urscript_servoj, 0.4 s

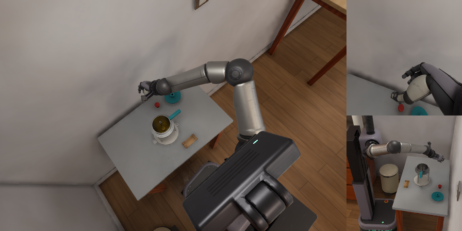R joints 130 33 36 99 75 24 -72, 608 -74 274, 16 50 -85, 95 -31 0, 27, tips 13 12 104, 12 66 106, 5 37 62, -9 34 55. Torso joints 834. Base. Camera 139 55 1113, 31 -17 -93, -72 -69 -11
servoj([2.2775, 0.5708, 0.6286, 1.7280, 1.3121, 0.4158, -1.2595])
rq_move(170)
set_thumb([0.013, 0.012, 0.104])
set_index([0.012, 0.066, 0.106])
set_middle([0.005, 0.037, 0.062])
set_ring([-0.009, 0.034, 0.055])
set_torso([0.834])
set_base([0.000, 0.000, 0.0000])

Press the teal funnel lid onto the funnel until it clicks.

servoj([2.0458, 0.8872, 0.6988, 1.8448, 0.6350, 0.5885, -0.6915])
set_thumb([0.013, 0.012, 0.105])
set_base([0.000, 0.000, 0.0002])
